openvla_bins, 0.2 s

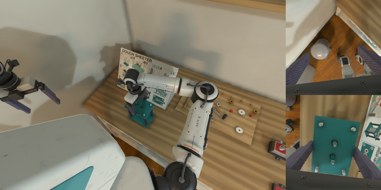R -21 63 840, 10 54 84, 54 -74 41, 104. L -467 50 672, 10 54 84, 95 -30 8, 128. Base. Camera 890, -10 -54 -84

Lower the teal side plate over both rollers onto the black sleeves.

128 128 128 128 128 128 237 128 128 128 128 128 128 255 128 128 128
